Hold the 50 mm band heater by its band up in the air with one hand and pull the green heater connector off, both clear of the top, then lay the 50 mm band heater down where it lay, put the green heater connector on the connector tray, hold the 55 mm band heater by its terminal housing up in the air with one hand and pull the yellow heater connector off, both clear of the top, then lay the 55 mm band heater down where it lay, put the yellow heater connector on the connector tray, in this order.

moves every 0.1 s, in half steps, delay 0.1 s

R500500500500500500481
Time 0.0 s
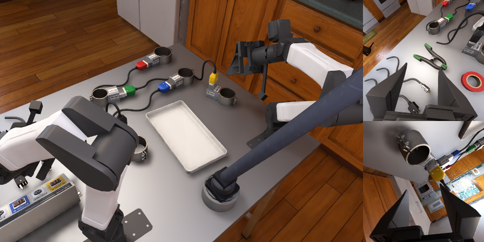C547 R559655458437556554424469443075 L421658381503563578591530473075

R495494497501496498500 L500492503
R488484489503492495500 L502478504498498499500
R469466478509478491500 L506452512497502500500
R448444463513462485500 L510420517495508507500
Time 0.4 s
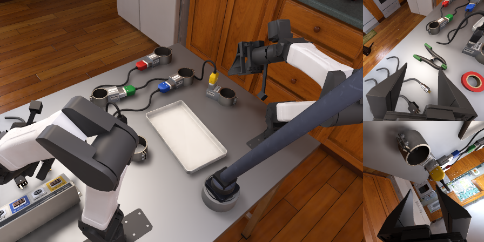C547 R559655458436556554424469442056 L421658381503563578592529473075

R424422452521448480500 L520392524494526523500
R408410440527436480500 L535378527493548541500
R396414432526430477500 L552384527490570556500
R392426427527426475500 L570400529489590568500
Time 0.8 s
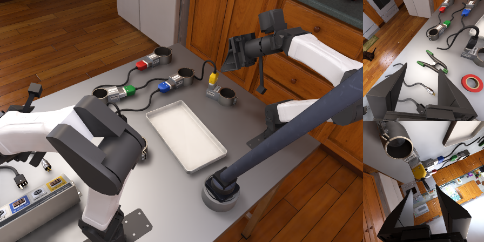C547 R547645452427554542439478423056 L422644385504563578586538465075

R390436423527424472500 L578418532489604575500
R389440422528422473500 L579438538491612579500
R387446421531420473500 L574458544493616580500
R385450420533418474500 L569474551497618581500
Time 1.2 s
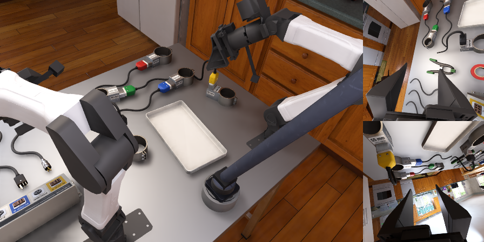C547 R528635439420558517475493404056 L431629393515567573542562434075

R386456418533414474500 L562486558502620582500
R388458417533412474500 L555500565504622581500
R389460415533412474500 L546516571509624582500
R394460414530412475500 L538530575510626580500
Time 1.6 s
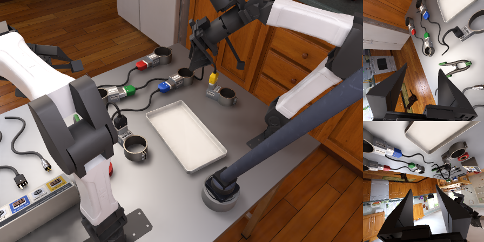C547 R510627428423564494512506401056 L439625403526571565484570430075

R409466421528422478500 L529544577514626578500
R428474435523436482500 L522558577518628576500
R457486450516452484500 L513570575520630573500
L506582575524632570500
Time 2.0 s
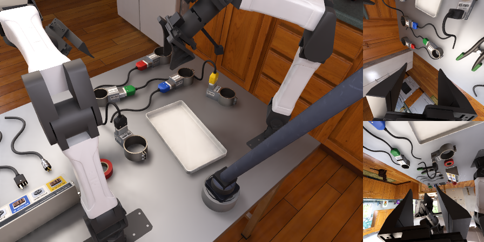C547 R496621419431569480541516410056 L443629415535576555433561458075

R499502480 L497594578528634568500
L488604580533634567500
L478614580537634565500
L468622580543632564500
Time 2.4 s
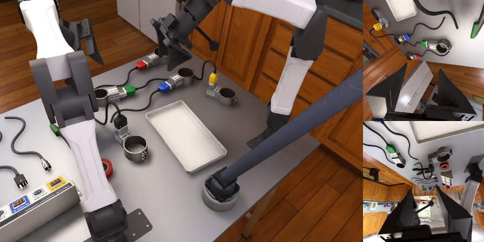C547 R496622417434572478547517413056 L444640427540580545409541508075

L461632573542630561500
L455644564540626555500
L458652553532612545500
L469652544523592533500
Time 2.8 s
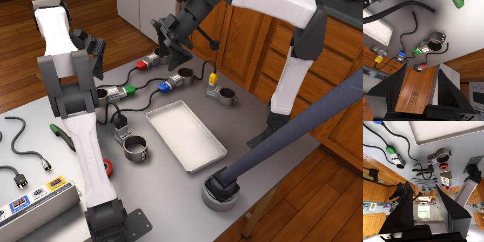C547 R496622417435573478548516414056 L441653434543582537417520552075

L484640533511568522500
L500618522501546513500
L509586516
hold
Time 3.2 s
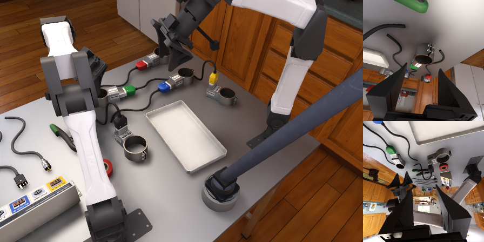C547 R496622417435573478548516414056 L438670438545585528435510576075

hold
hold
L502524504499504502500
L508518510504504501500
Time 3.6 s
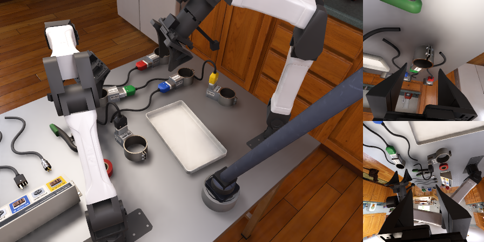C547 R496622417435573478548516414056 L439672438545585528438508578075

L516512519510506500500
L526518526513506499500
L537522531517506497500
L541540529512504496500
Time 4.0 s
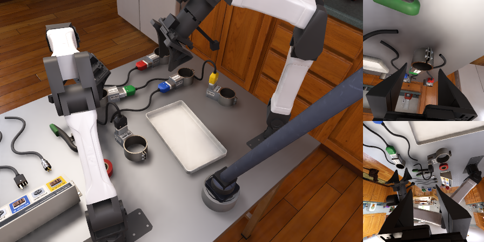C547 R496622417435573478548516414056 L440676439546584528438508578075

L539552525508502496500
L530550521505500496500
L519542518504498498500
L513532516
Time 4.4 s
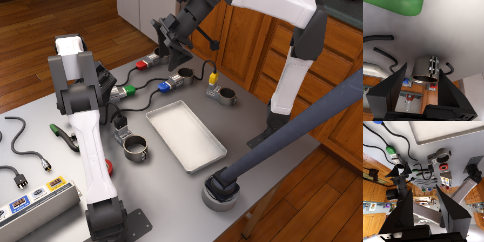C547 R496622417435573478548516414056 L444683440547584527439508579075

L511524512502498497500
hold
L511516505500500497460
L513514502498500496460
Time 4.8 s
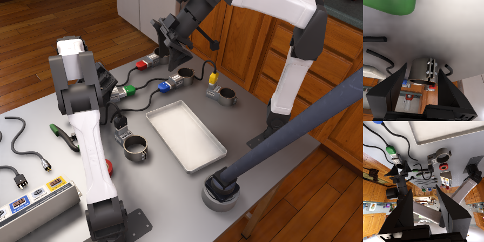C547 R496622417435573478548516414056 L444684441547584529439507579064

L513514502498500496460
L514514500498500496490
L514514500498500496490
L514514500498500496490
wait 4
L515498503501500496500
L517478507503500495500
L519444508507500493500
L523408506510500492500
L526370501
L529332493510498492500
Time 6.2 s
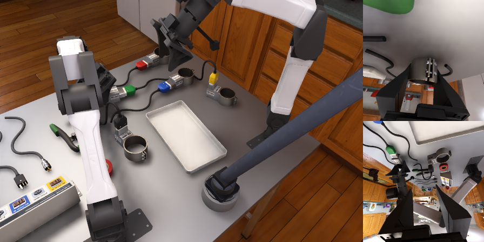C547 R496622417435573478548516414056 L443684441547583529439507579056

L531298490516496494500
L535276478
L542276461518494495500
L549292444515492496500
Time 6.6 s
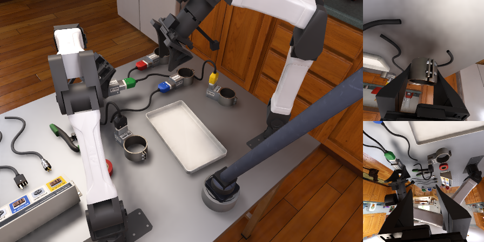C547 R496622417435573478548516414056 L444668440546583530437507578056

L554318426514490498500
R497500493497494498500 L560346410513488499500
R493500495497492498500 L564376394513486499500
R490500500492488497500 L570408376510486500500
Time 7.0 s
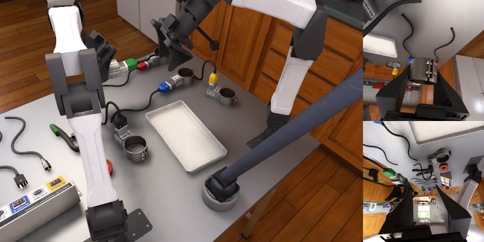C547 R496622417435573478548516414056 L449646432544582537434501575056

R478498507490482498500 L571434371510484500500
R469496513485476497500 L569450377513484502500
R466496518484476499500 L558460399516486501500
R467498516484478499500 L547468426
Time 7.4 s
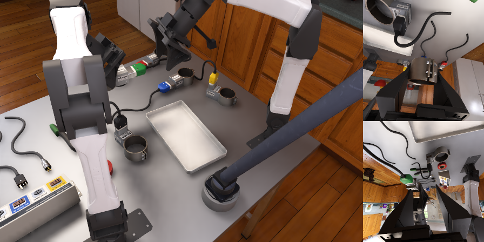C547 R494621418436572474551514415056 L457640414543582537431504572056

R478500507 L530472460
hold
hold
hold
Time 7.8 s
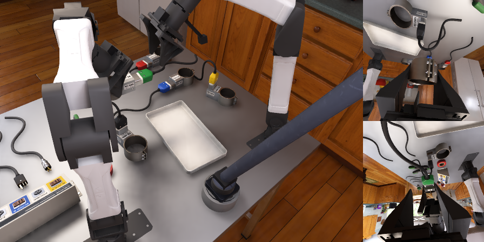C547 R489621421438571466557510418056 L462638402541582540428503569056

hold
hold
hold
hold
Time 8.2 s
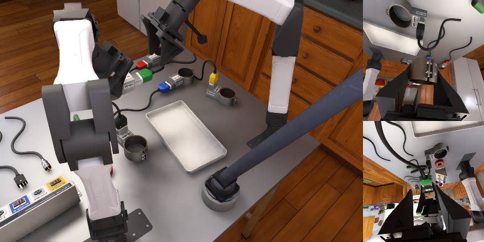C547 R490621420439570464558509419056 L462638402541582540427502569056

R491502491496500502500
R481506485497500505500
R472514473495502507500
R462528464494504508500
R455546459494504505500
R453552462497506505500
R453548472499506504500
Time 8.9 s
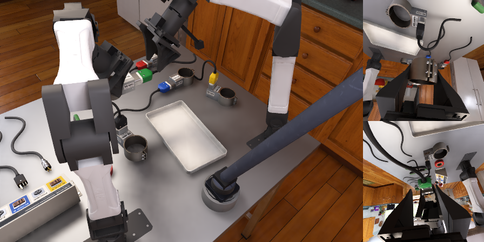C547 R486626416440570462559506419056 L462638402541582540427502569056

R455542483
R462534491502506504500
R470530494502504501500
hold
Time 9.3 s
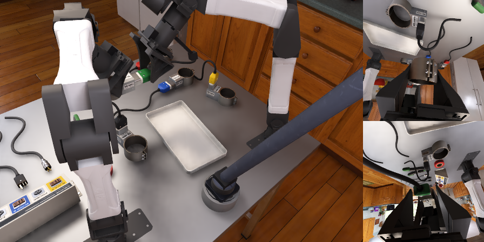C547 R482631413438569462558507419056 L462638402541582540427502569056

hold
R487522501
R490520500500504497460
R490520500500502497460
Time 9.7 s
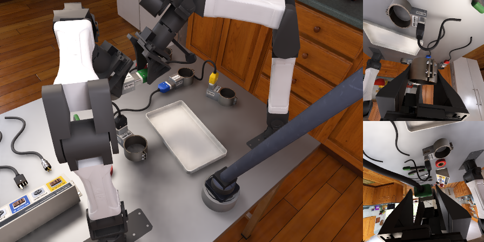C547 R481631412437568462557507418056 L462638402541582540427502569056

R491520499500502497460
R491520499500502497490
R491520499500502497490
R491520499500502497490
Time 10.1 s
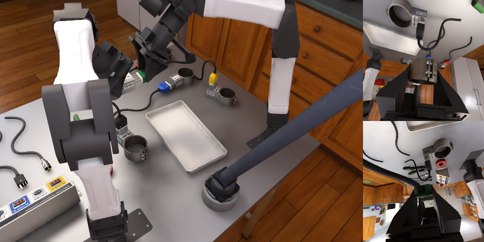C547 R481631412437568462557507418035 L462638402541582540427502569056

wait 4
R569538534511512466500 L452502467491496523500
R639556566520520436500 L400520423471492545500
R694568589526530413500 L365526386455488561500
R732576601531538397500 L346526358442482569500
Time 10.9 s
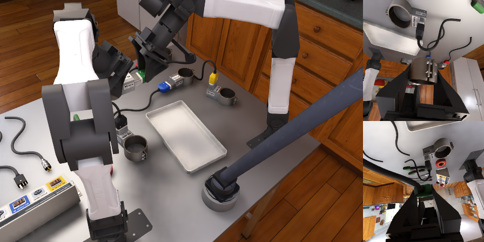C547 R481632413438569463557507418035 L461639402539583540427501569056

R732574616532554395500 L341526350436466567500
R724572627532568398500 L342524353436450563500
R721572628532570398500 L343522354435448562500
R721570623531566400500 L343522354436452563500
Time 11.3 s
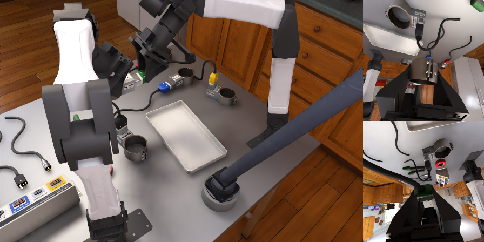C547 R483632414439570464556506417035 L460639401538584539427501568056

R727572612533550401500 L347522356440468565500
R730572600533534401500 L347522359442484569500
R733572597533530401500 L346522361444488570500
hold
